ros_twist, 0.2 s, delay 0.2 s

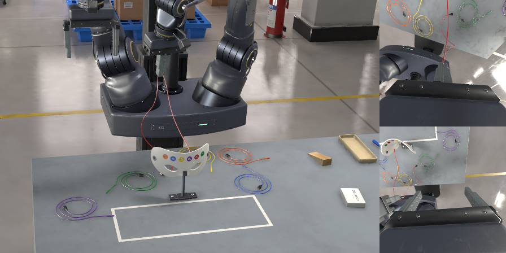R 373 -319 366, 0 0 -100, 0 -100 0, 110. L 323 -122 281, -24 -6 -97, 22 -98 0, 0. Camera 1943 -512 927, -86 26 -44, 26 96 5

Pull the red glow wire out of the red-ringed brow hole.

right_twist: {linear: {x: 0.000, y: 0.000, z: 0.000}, angular: {x: 0.00, y: 0.00, z: 0.00}}
right_gripper: {position: 0.110}
left_twist: {linear: {x: -0.005, y: 0.002, z: 0.005}, angular: {x: 0.00, y: 0.00, z: 0.00}}
left_gripper: {position: 0.000}
